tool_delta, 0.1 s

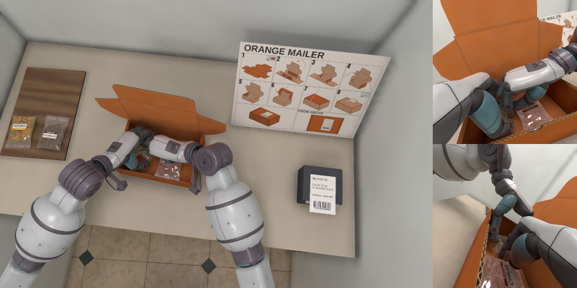R -199 992 290, -39 91 17, -83 -42 36, 0, tips 16 60 149, 29 58 153, 5 66 154. L -223 964 280, 36 93 6, -16 12 -98, 61, tips 22 -28 153, 30 -117 154, 5 -101 155. Base. Camera 1895, 0 95 31, 100 0 0

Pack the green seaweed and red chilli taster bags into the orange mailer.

R500499505501501500500t508521490i500484492m501490495 L503495485500500501499t500500500i500501500m501501499 B500500500
